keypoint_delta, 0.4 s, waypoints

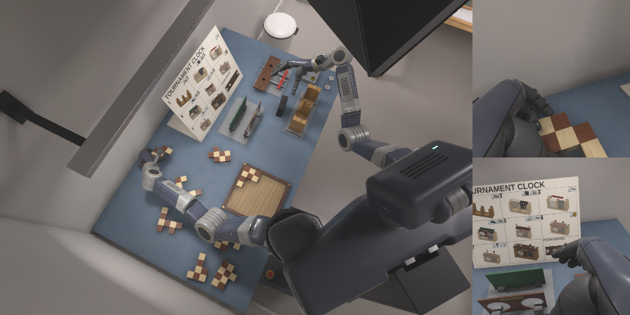R 215 954 674, -48 77 -43, -66 0 75, 96, tips 15 -12 123, 21 106 124, 4 106 125, -13 107 122, -28 104 102. L -329 1189 450, 27 83 49, 88 0 -48, 33, tips 15 -13 124, 15 -80 126, 6 -43 74, -10 -40 66, -21 -39 60. Base. Camera 1208, 2 94 34, 100 -2 0

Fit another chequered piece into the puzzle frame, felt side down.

R500500500500500500500500500t500500500 L499502500483499509518499490t501484498i501518497m500500497r500500497l501500498 B500500500
